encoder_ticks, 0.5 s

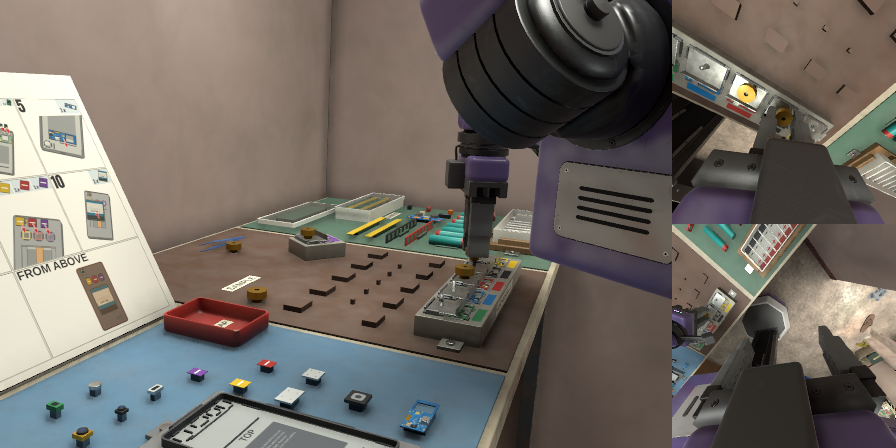R joints 151 68 69 122 1 -139 109, 338 -257 308, 0 0 -100, 0 -100 0, 94. L joints 147 1 44 122 -25 -46 139, 343 19 59, 0 0 -100, 84 -54 0, 23. Torso joints 687. Base. Camera -241 587 252, 84 -50 -21, -50 -86 3
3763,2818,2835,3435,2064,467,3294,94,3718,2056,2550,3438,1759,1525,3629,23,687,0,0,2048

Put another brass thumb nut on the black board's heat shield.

3762,2817,2835,3434,2063,467,3293,94,3709,2042,2543,3437,1749,1544,3627,12,687,0,0,2048
